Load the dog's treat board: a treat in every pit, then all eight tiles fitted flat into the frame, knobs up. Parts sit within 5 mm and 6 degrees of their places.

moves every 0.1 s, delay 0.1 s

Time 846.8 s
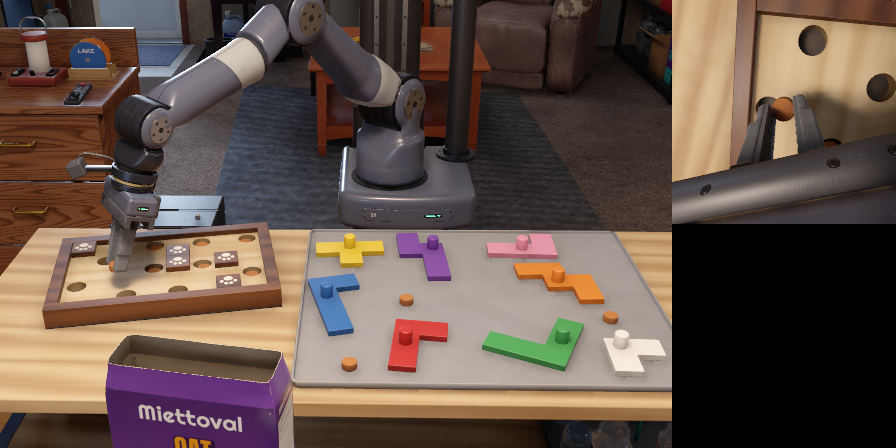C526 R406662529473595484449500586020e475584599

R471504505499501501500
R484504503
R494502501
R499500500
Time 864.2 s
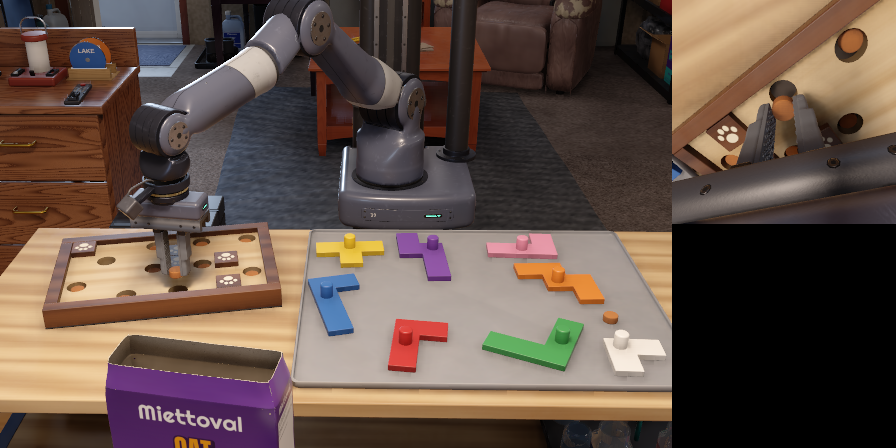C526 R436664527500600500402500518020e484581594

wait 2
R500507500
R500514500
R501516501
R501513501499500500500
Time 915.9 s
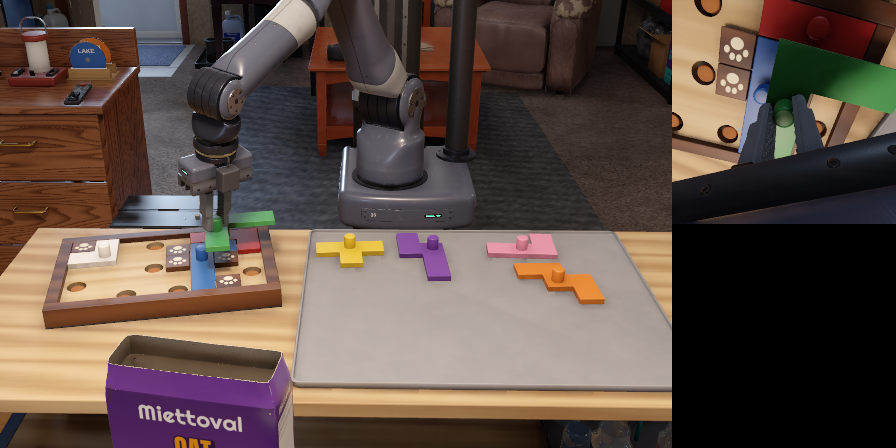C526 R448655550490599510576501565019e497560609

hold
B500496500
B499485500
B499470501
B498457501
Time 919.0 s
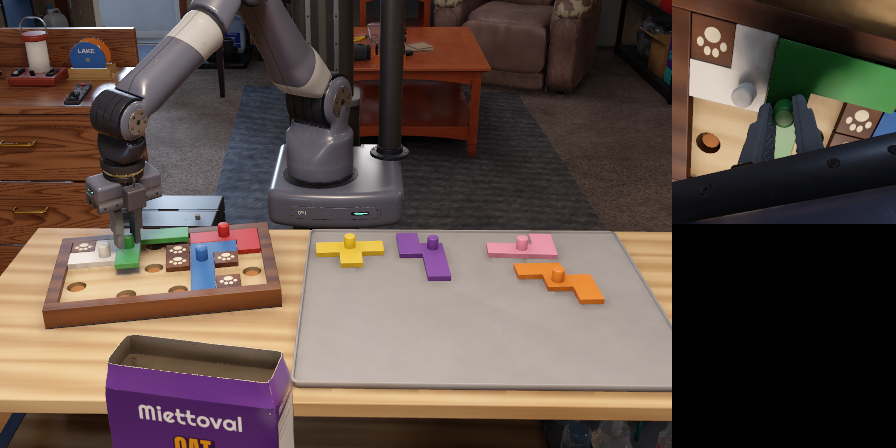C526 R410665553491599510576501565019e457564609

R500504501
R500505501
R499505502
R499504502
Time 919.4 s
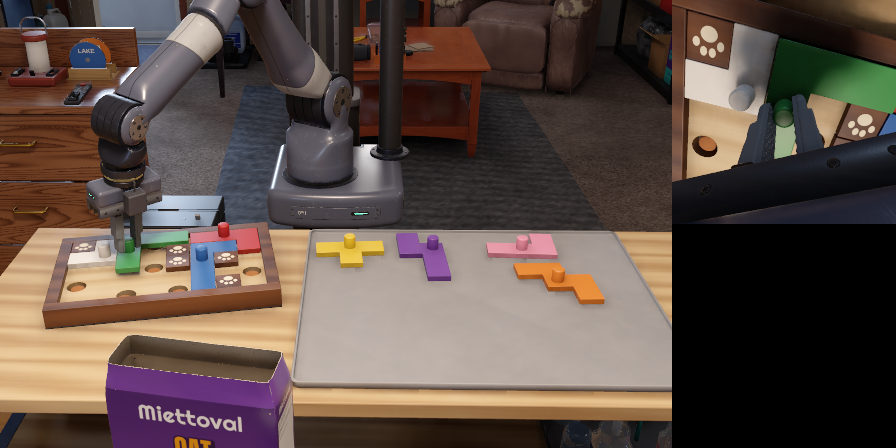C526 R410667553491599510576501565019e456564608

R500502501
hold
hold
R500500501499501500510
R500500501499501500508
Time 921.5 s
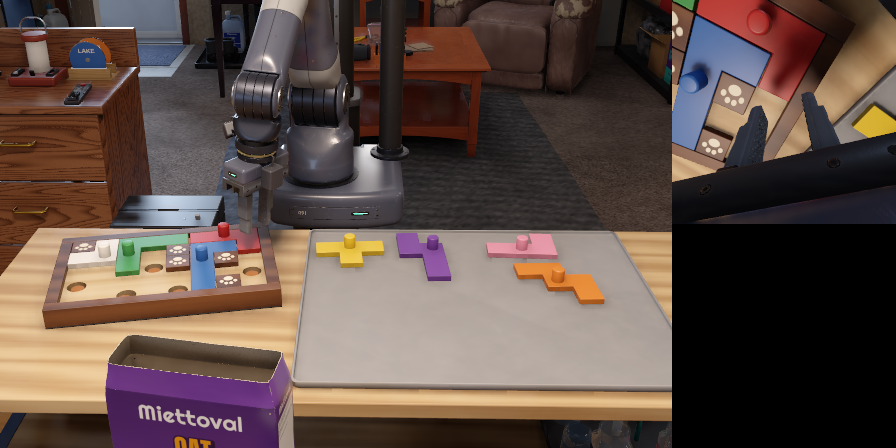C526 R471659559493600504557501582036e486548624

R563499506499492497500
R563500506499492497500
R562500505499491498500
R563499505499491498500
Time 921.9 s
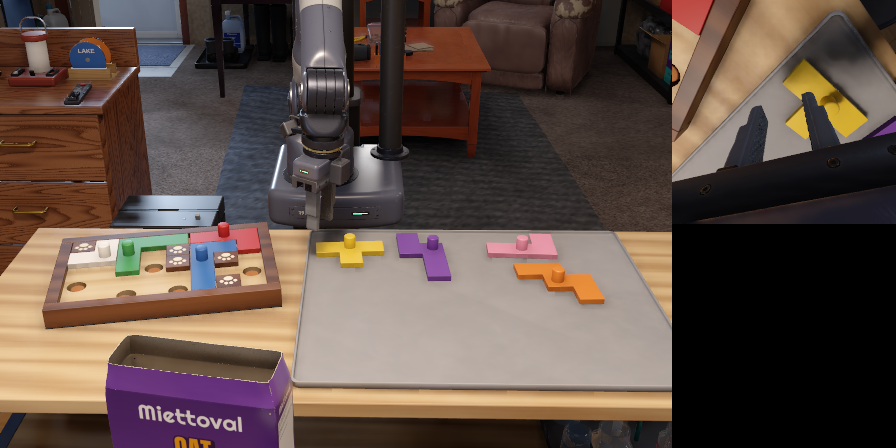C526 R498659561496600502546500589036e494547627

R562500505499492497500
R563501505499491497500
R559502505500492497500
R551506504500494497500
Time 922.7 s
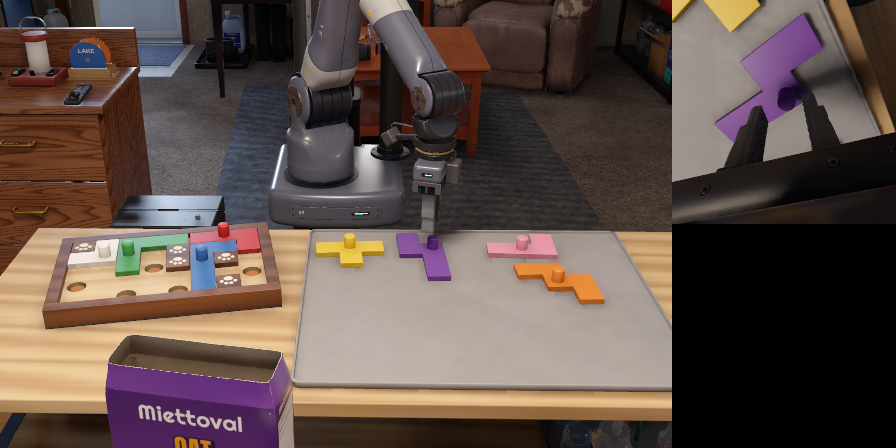C526 R541664565500600500529500596036e509551623

R499501501
hold
hold
hold
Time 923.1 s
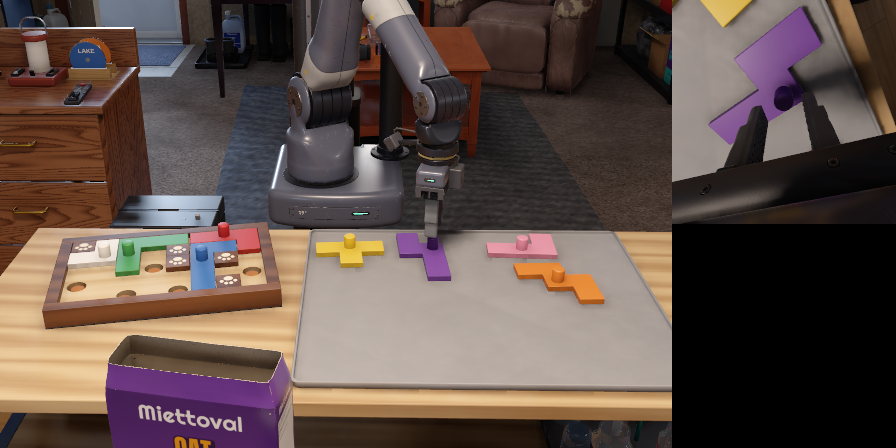C526 R541665565500600500529500596036e509551623

hold
hold
R498499500
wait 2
R500501500
R500508500
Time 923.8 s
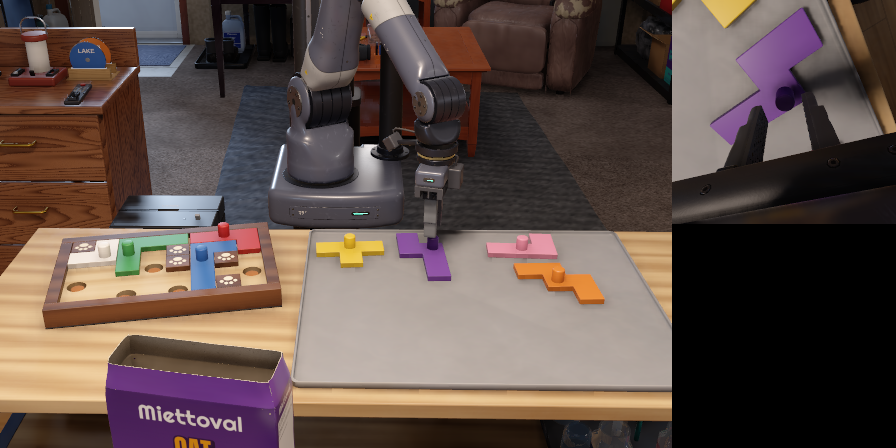C526 R541665565500600500529500596036e509551622

R500516501
R500518501
R500514500
R499508500
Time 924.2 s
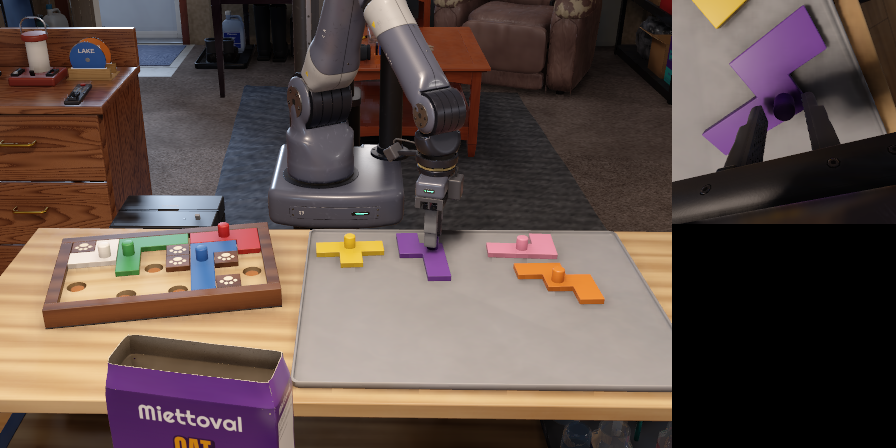C526 R541672565500600500529500596036e512554618

hold
hold
R499499501500500500464
hold
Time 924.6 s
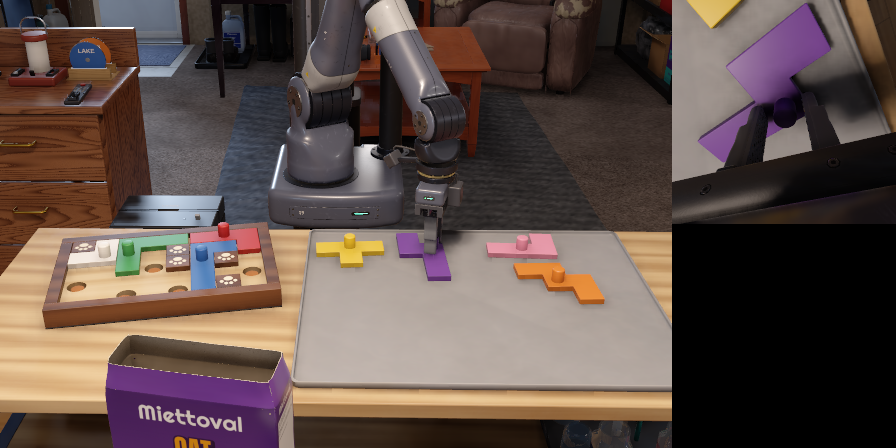C526 R541673565500600500529500596036e512554618

hold
hold
hold
hold
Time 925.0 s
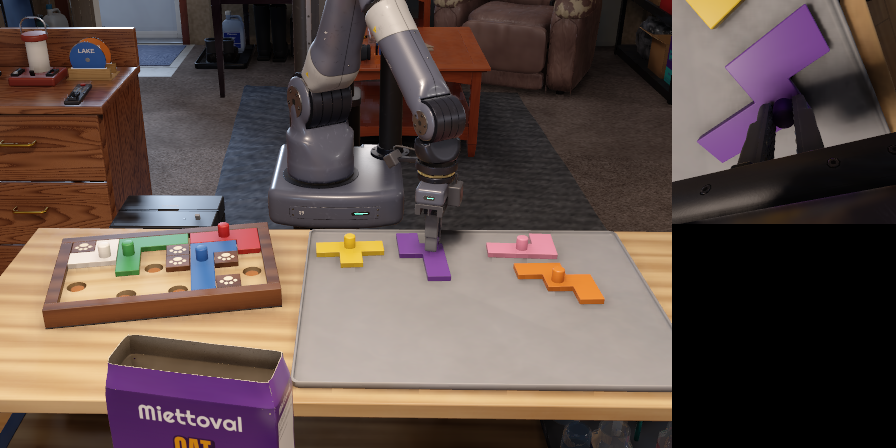C526 R541673565500600500529500596019e512554618

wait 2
R500492500
R499481500499499500500
R493467499499497500500
R485460498500494500500
R475468495501484500500
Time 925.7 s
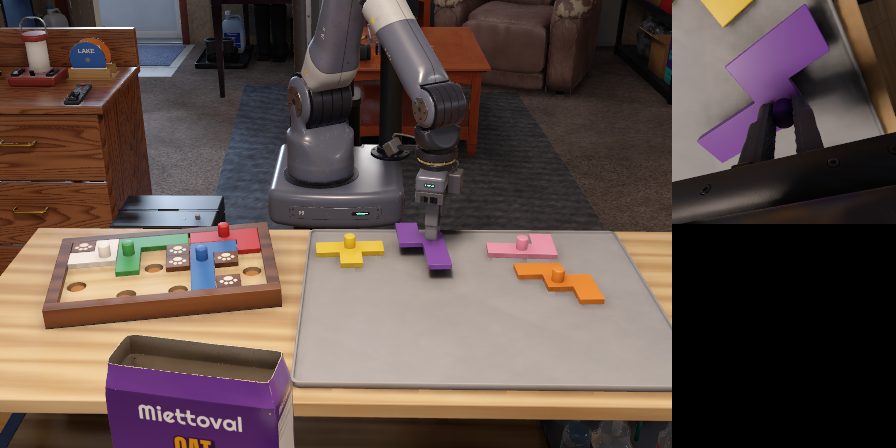C526 R539663565500600499526501597019e507550625

R466482492501473500500
R462493491500468500500
R462498491500467500500
R463500491500467500500
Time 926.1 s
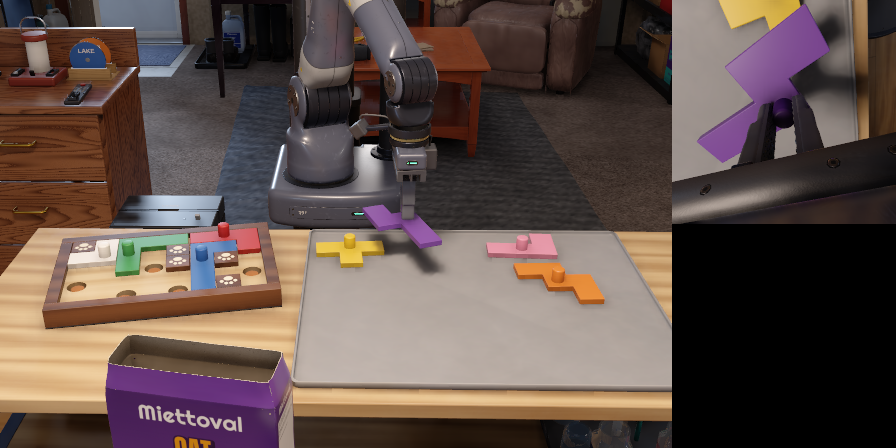C526 R525656561500600500486500599019e500548627

R463500491500467500500
R462499492500466500500
R463499491499466501500
R463499491499467501500
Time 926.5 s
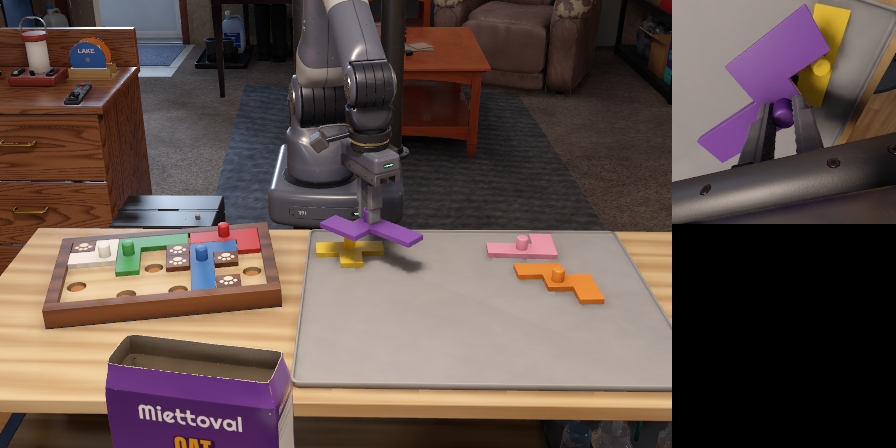C526 R509656557501600501440500580019e495548625

R463500491500467500500
R463500491500466500500
R463499491500466500500
R463499491500466500500
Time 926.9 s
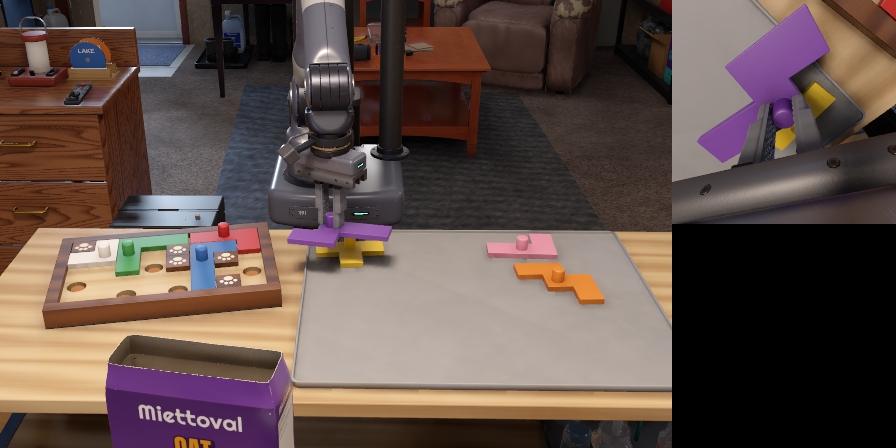C526 R492656552500600500409500541019e490549622

R463499491500467501500
R463499491499466501500
R464499491499467500500
R463499491500467500500
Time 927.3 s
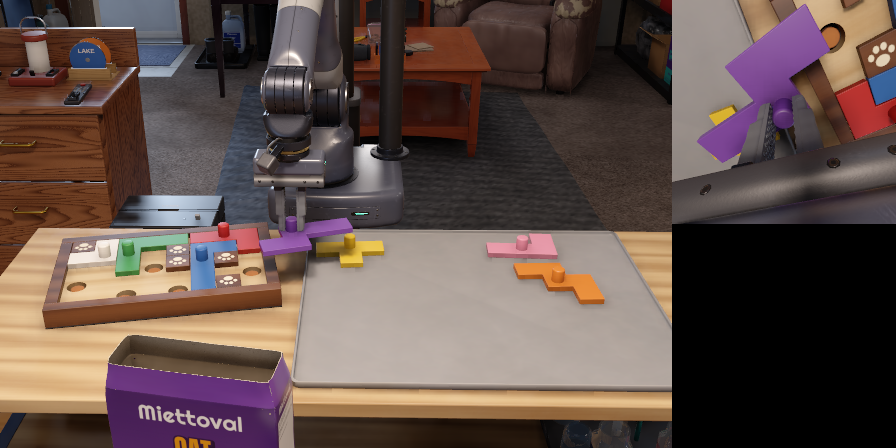C526 R476656548500600500400500491019e484551619

R463499491500467500500
R464499492500466500500
R463500491499466501500
R463500491499466501500
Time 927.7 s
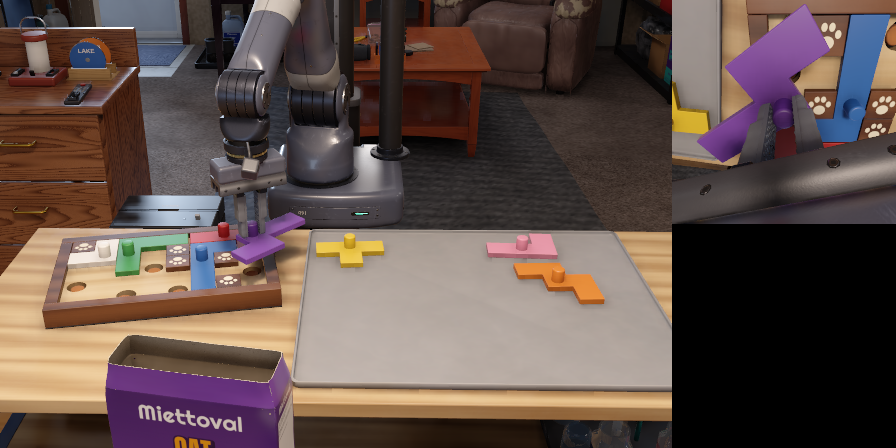C526 R460656544500600500417500444019e478554615

R463499491500466500500
R463499491500466500500
R463499491499467500500
R460499490499468500500
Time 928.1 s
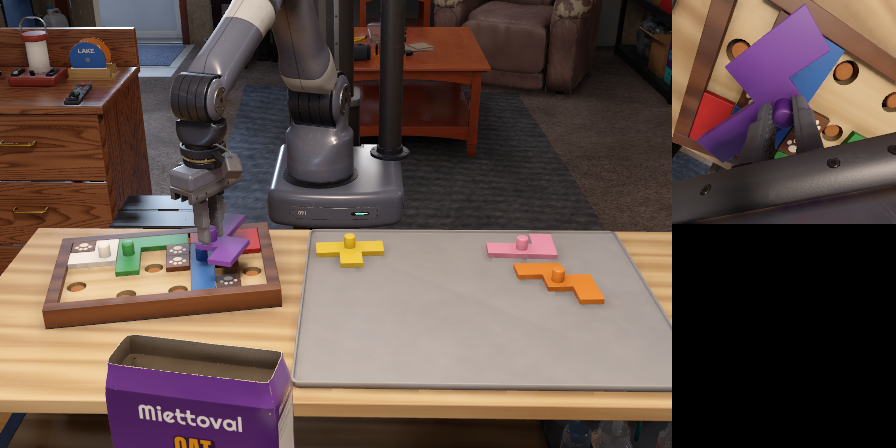C526 R444656540500600500454500411019e470558610

R458502490500473500500
R463510491500484501500
R469518493500493501500
R483518496
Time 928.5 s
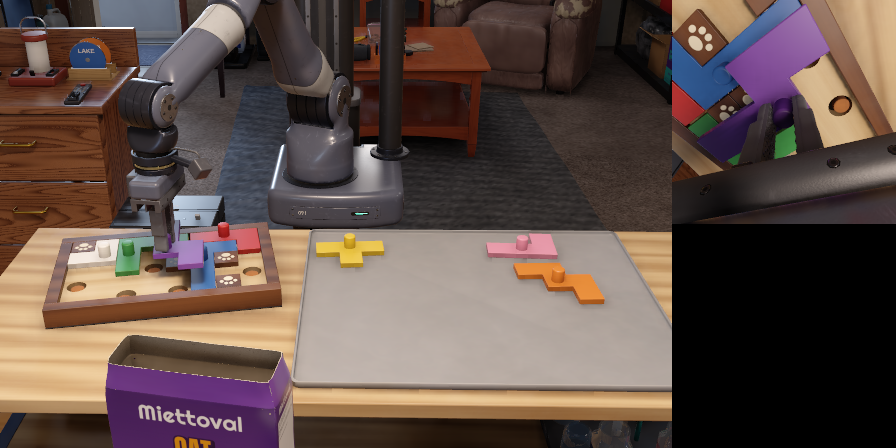C526 R427659535500600500485500401019e461565604

R494514499
R500506501
hold
hold
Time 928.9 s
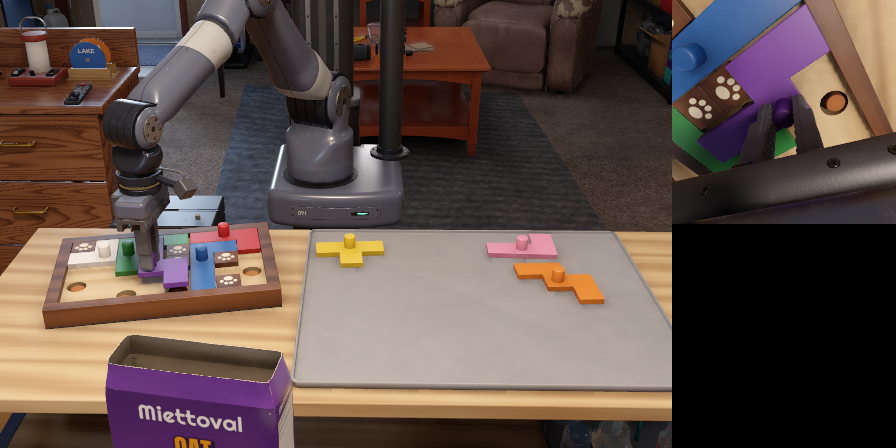C526 R424664535500600500486499401019e460567602

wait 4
R501499501
hold
hold
hold
R500500501
R499502501
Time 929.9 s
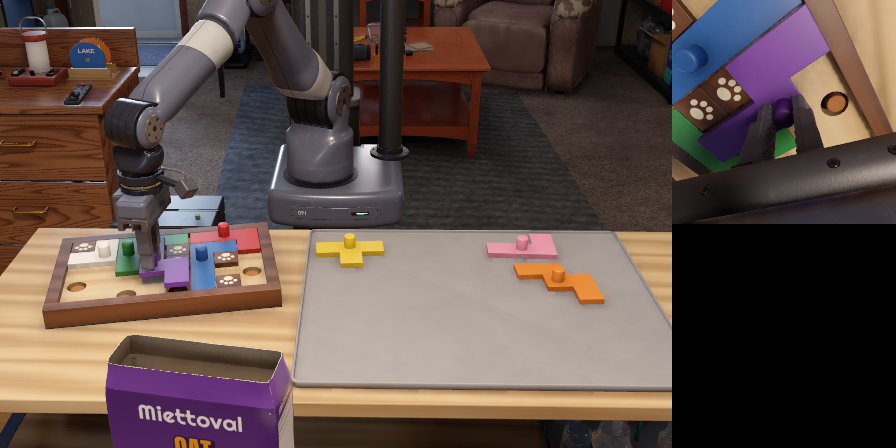C526 R424664535500600499486499401019e460567602

R499504502500499500500
R500505502
R500504501
R500504501
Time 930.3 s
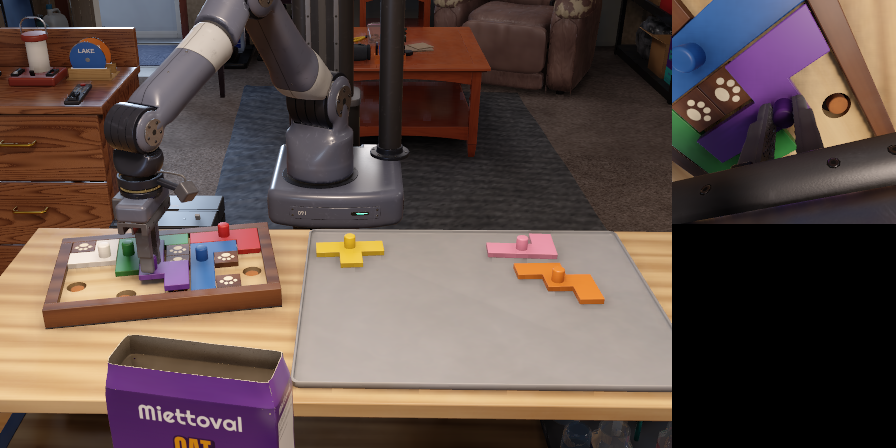C526 R424666535500600499487499401019e460568602

R500506502
R501505502
hold
hold
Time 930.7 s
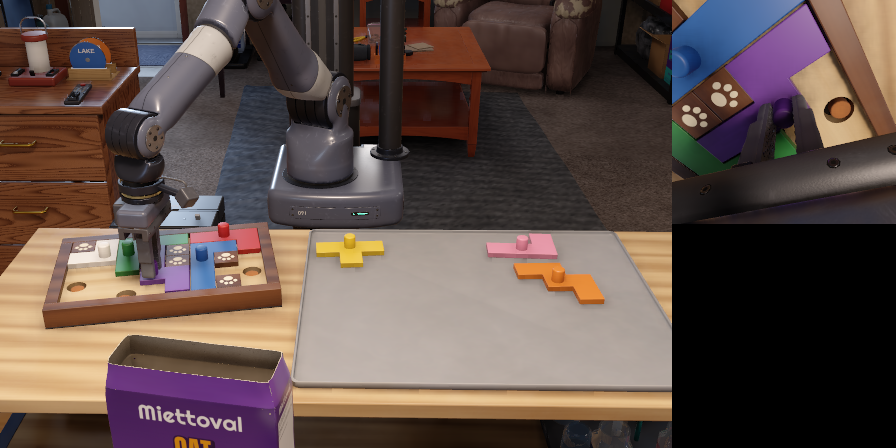C526 R424669535500600499486499401019e460568601

R500499502500500500510
R500500502500500500508
hold
hold
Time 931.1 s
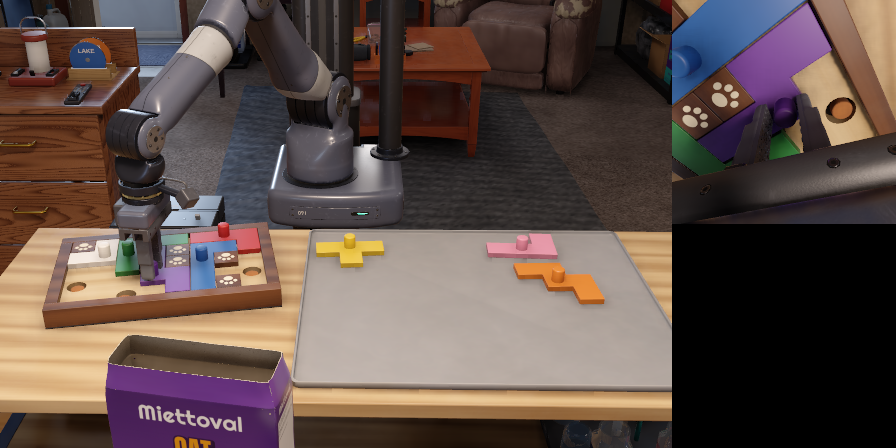C526 R424669535500600499486499401027e460568601

hold
R500494501
R500486501500500500509
R511480505
R528478511
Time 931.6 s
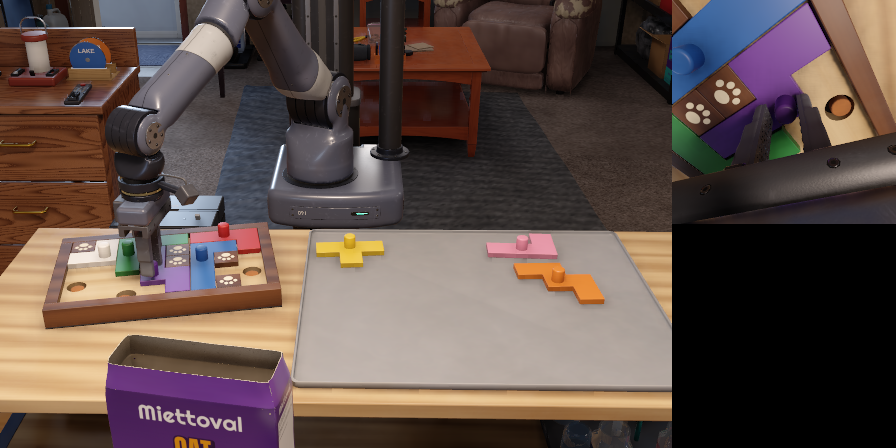C526 R424665536500600500486499401034e461565604

R543484518
R553492522
R556498523
R558499523
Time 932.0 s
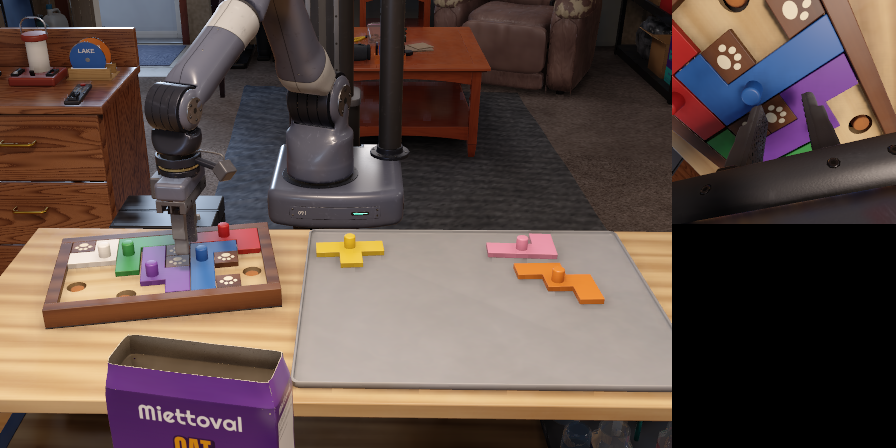C526 R444660543499600499486499401036e473555613

R557500523
R558500524
R557500524
R558500524501500499500
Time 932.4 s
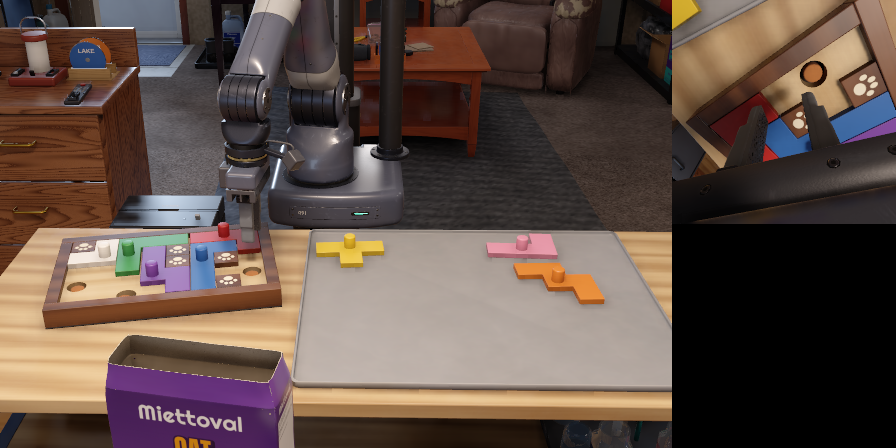C526 R469660553499600499486499401036e484549622

R557500523
R556501522
R549504520
R541508517
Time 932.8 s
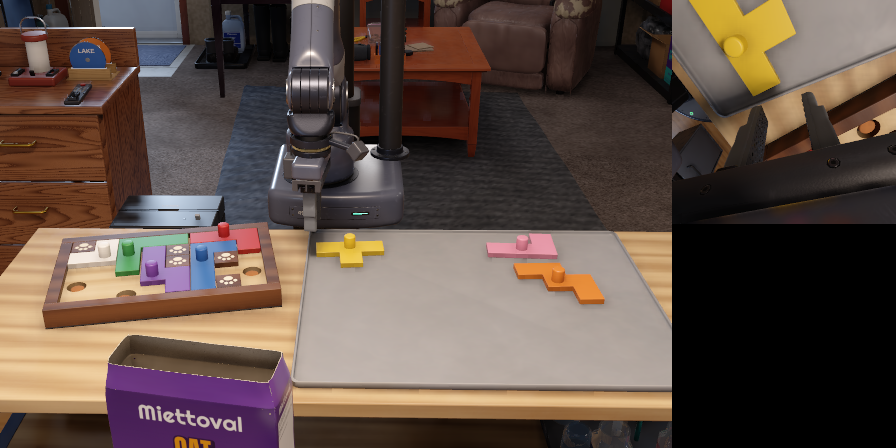C526 R494660563499600500486500401036e492546629

R528511511
R514511505
R505507502
R501503501
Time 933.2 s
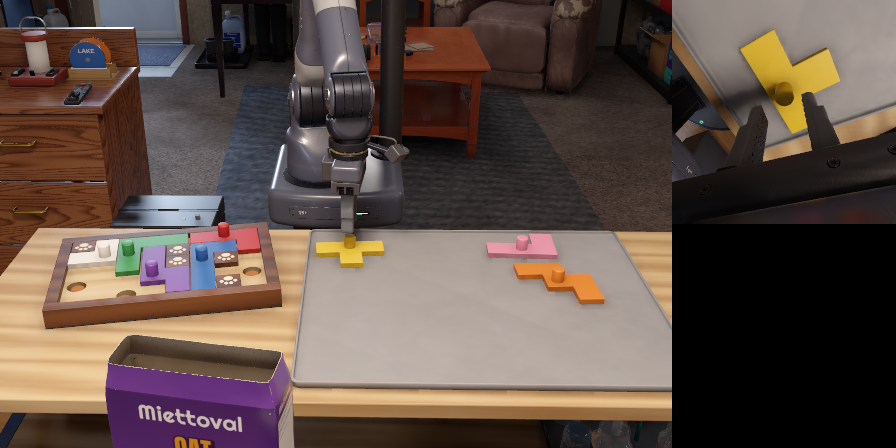C526 R505664567500600500486500401036e495547628

hold
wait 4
R499500500
hold
R499500500
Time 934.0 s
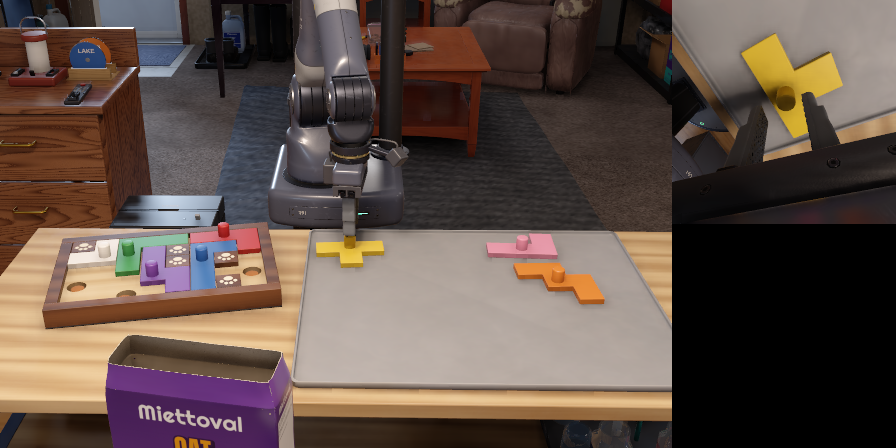C526 R505665567500600500486500401036e495547628

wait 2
R499508500
R498516499
R498519499
R499515500
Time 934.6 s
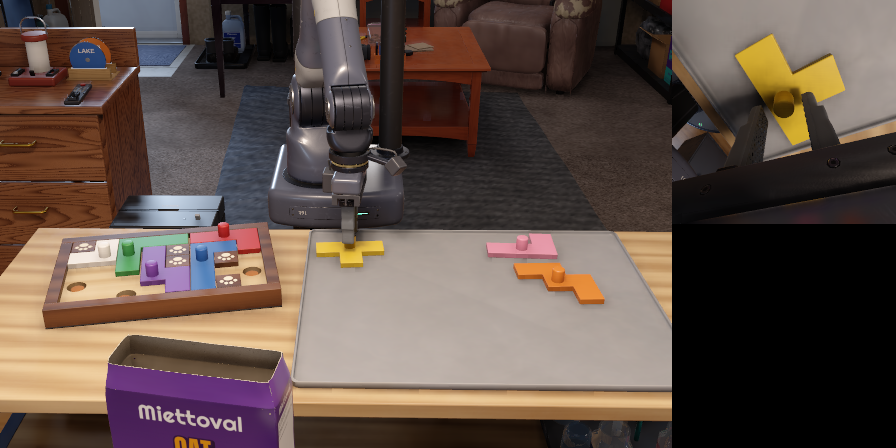C526 R504671567500600500486500401036e495549623

R500508501
hold
hold
R499499500500500500464
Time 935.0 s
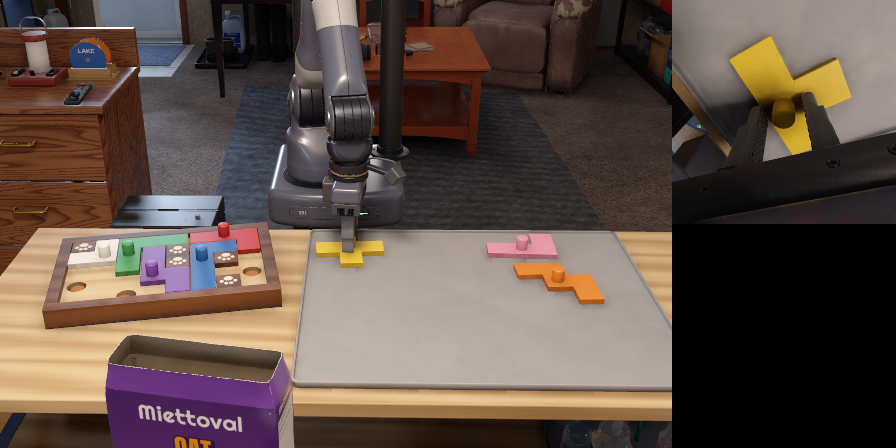C526 R504673567500600500486500401036e496549622

hold
hold
hold
hold
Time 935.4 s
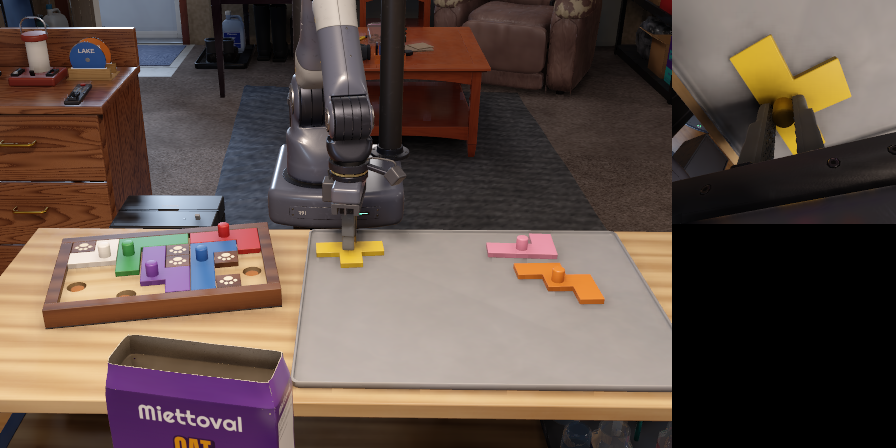C526 R504673567500600500486500401019e496549622

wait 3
R500492501
R499483500
R495470498500502500500
R490462495500506500500
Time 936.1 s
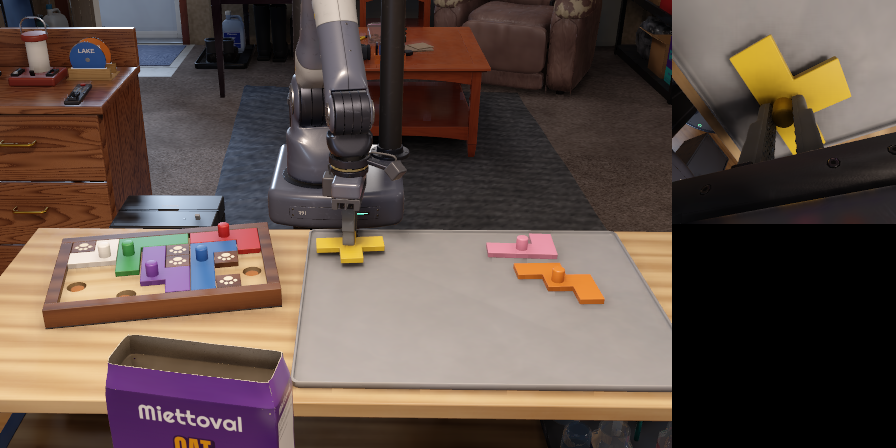C526 R504668567500600500486500401019e494547627

R483468491500516500500
R477481487500525500500
R475492485500530500500
R475497485500532500500
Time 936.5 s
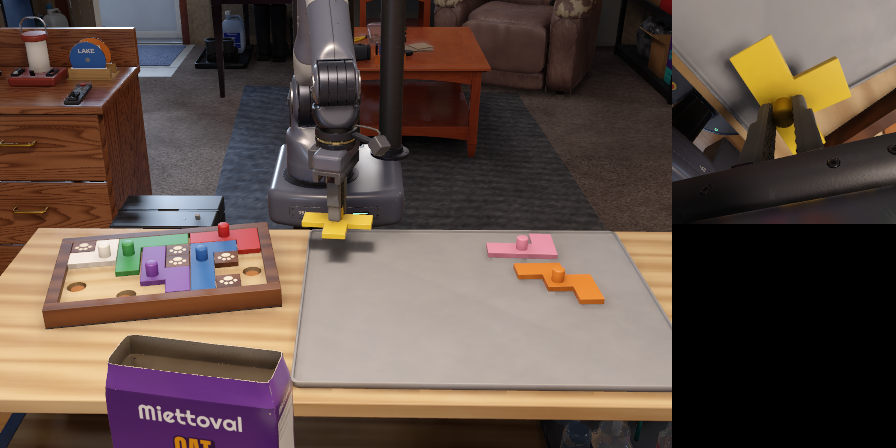C526 R496656562500600500459500409019e491546629

R477499486500531500500
R477499486500532500500
R476500486500532500500
R476500486500532501500
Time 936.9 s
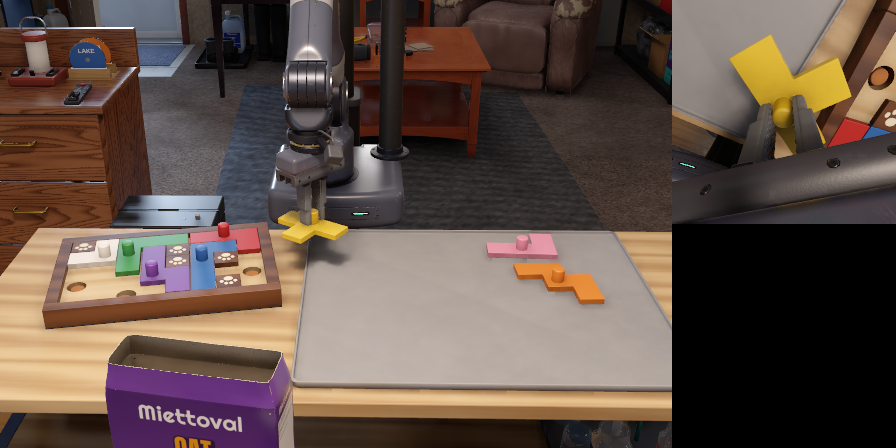C526 R486656555501600500421501439019e488548624

R476499486500532501500
R476499486500532500500
R472500483499530500500
R468503481499526500500
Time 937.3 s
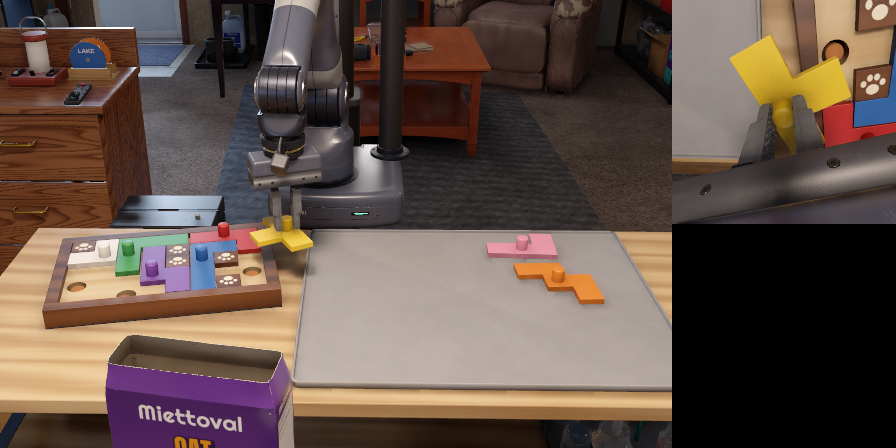C526 R475656549501600500402501483019e484551619

R470511482500516500500
R476518486
R487518493
R495513498
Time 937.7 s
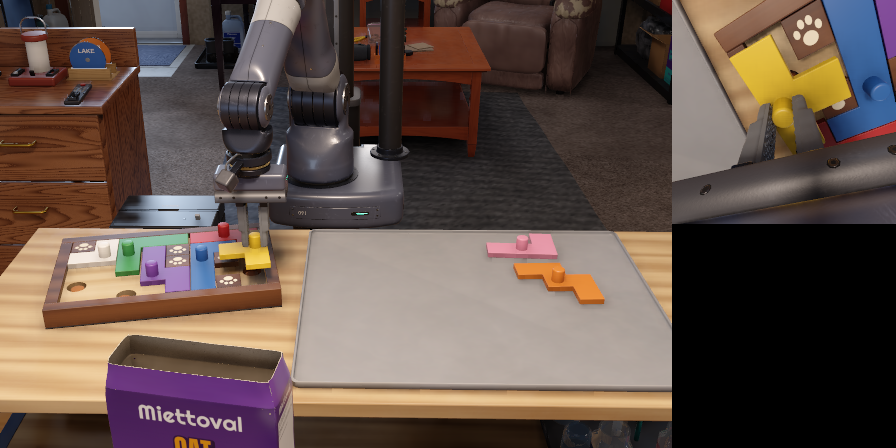C526 R464662542501600500400501502019e479556610

R500506500
hold
hold
R500499501
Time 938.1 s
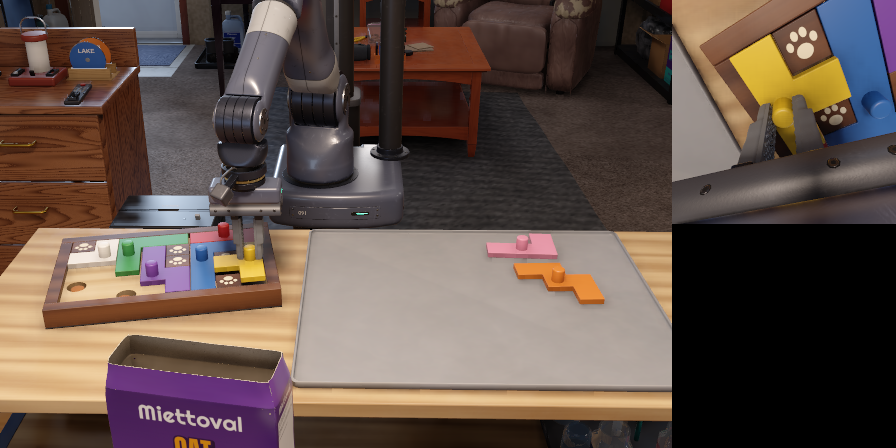C526 R463665541500600500400500502019e479557609

hold
hold
R500499501
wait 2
R500500501
R500502501
R500504501
R500505501
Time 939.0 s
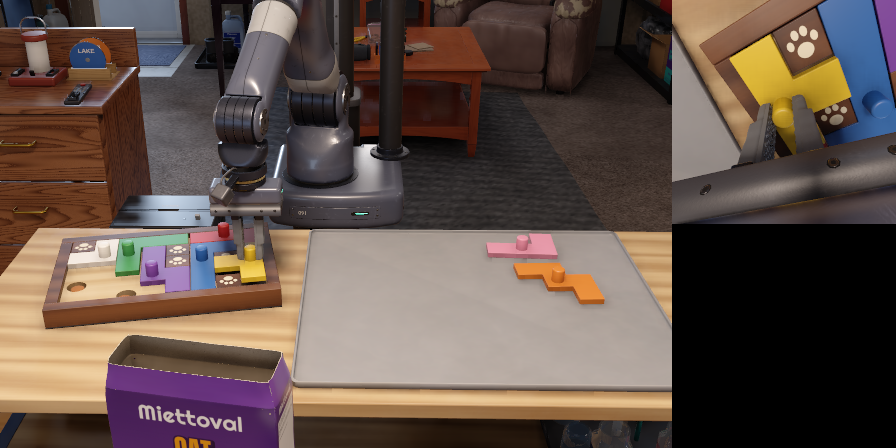C526 R463665541500600500400500502019e479557609

R500505501
R500505501
R500505501
R500504501
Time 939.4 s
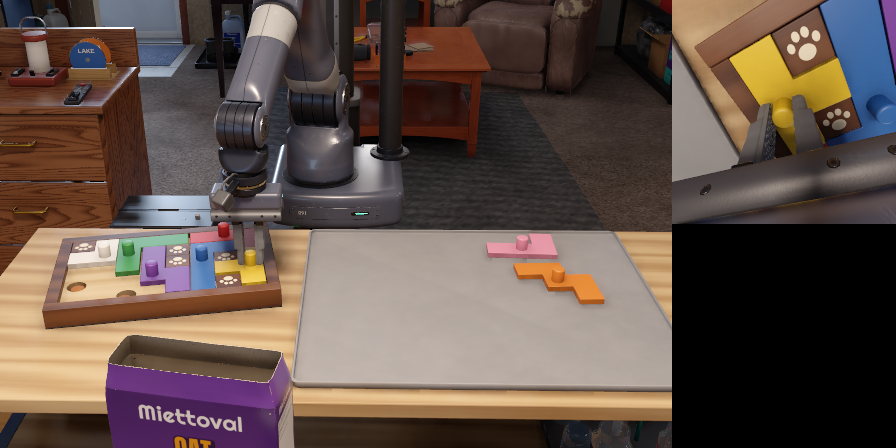C526 R463668541500600500400500502019e478558608

R500502501
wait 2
R500502501
R500503501500501500510
R500503501500501500508
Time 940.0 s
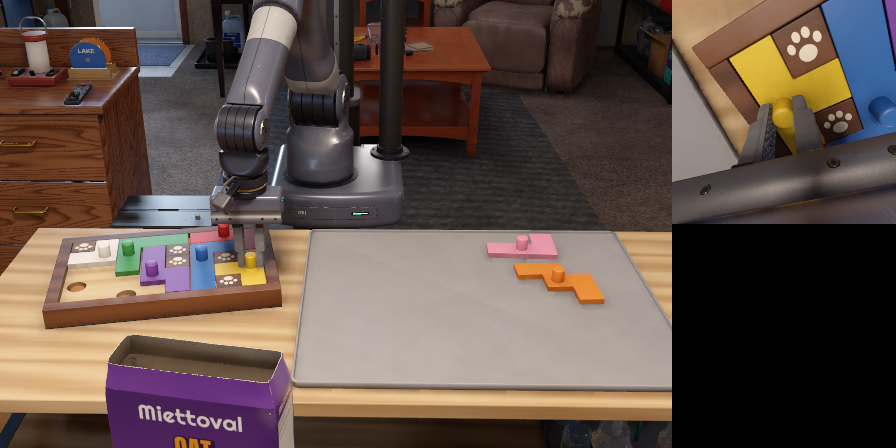C526 R463668541500600500400500502019e478558608

R500502500500500500500
R499501501
R499500501
R499493501
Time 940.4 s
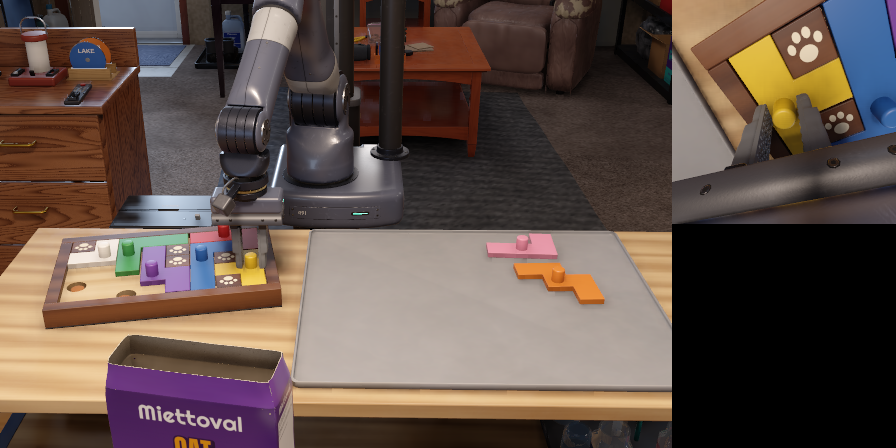C526 R464669541500600500400500502027e478558607

R502485501500500500509
R517478500500499500500
R534476499500498500500
R548484498500495500500
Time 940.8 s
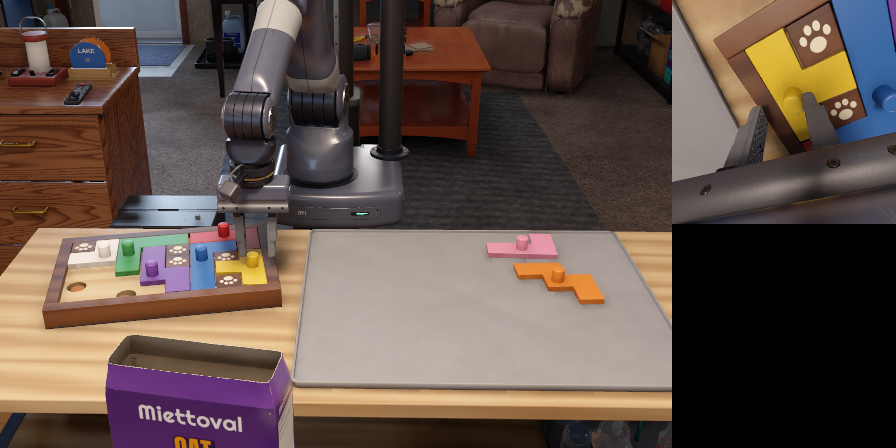C526 R471661541500600500400500501036e482555612

R556494498500492500500
R559499499500491499500
R561499499500491499500
R561500498500491500500
